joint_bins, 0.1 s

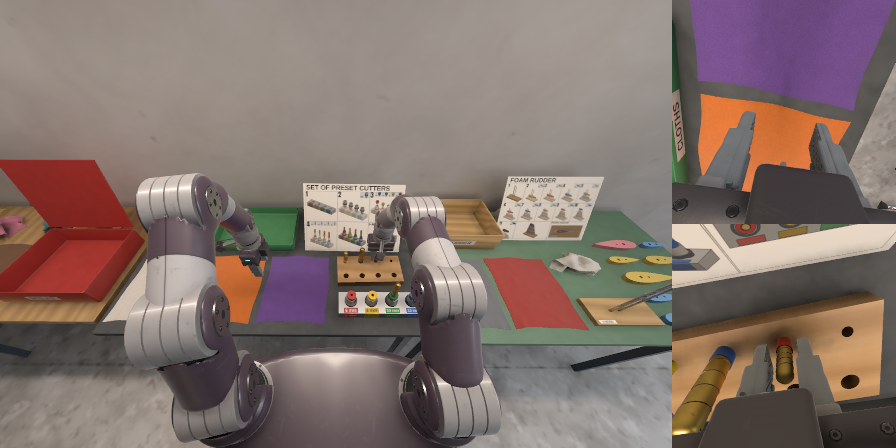R joints -2 52 23 70 0 35 3, 535 -168 68, 0 0 -100, -1 -100 0, 25. L joints 11 23 27 99 1 31 -102, 431 258 168, 0 -1 -100, -100 1 0, 52. Torso joints 783. Base. Head 0 48. Camera 22 0 838, 67 0 -74, 0 -100 0

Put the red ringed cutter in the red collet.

128 128 128 128 128 128 128 0 128 128 128 128 128 128 128 141 128 128 128 128 128 128
